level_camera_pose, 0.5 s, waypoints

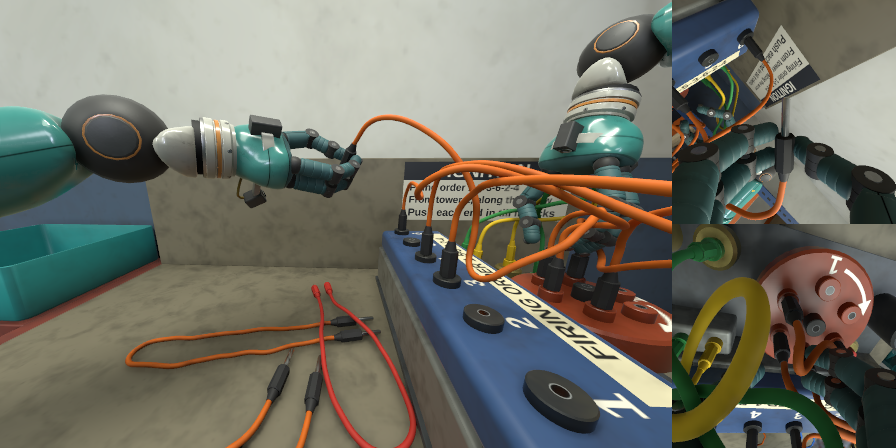R 284 83 279, -28 95 -16, 25 -9 -96, 31, tips 0 -25 146, 12 25 147, -12 22 146. L 13 -12 331, 86 5 52, -36 -66 66, 9, tips 0 14 145, 12 -13 146, -12 -11 146. Base. Head -4 13. Camera 1070, 0 23 97, 100 0 0
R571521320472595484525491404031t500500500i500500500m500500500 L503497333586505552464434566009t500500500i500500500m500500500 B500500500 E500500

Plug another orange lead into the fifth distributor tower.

R571514320472595484525491404027t500502500i500496500m500501500 L503497333586505552464434566000t500488496i500509496m500511496
